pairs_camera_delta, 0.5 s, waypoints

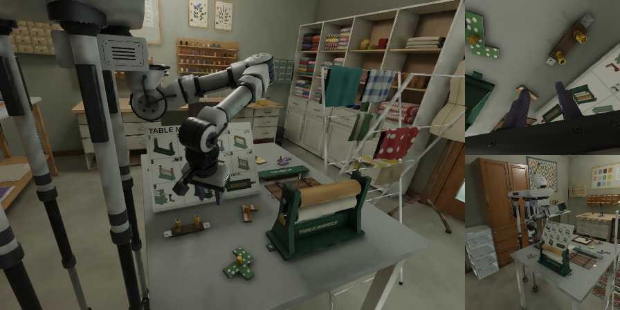R -62 120 622, 5 73 68, -94 -20 28, 42. Base. Camera 500, 6 -92 -39

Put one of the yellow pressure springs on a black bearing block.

position x=-47 y=+19 z=+19 rotation rx=+4.1 ry=-9.1 rz=-6.5 | base forward=+0 left=+0 turn_left=+0.0
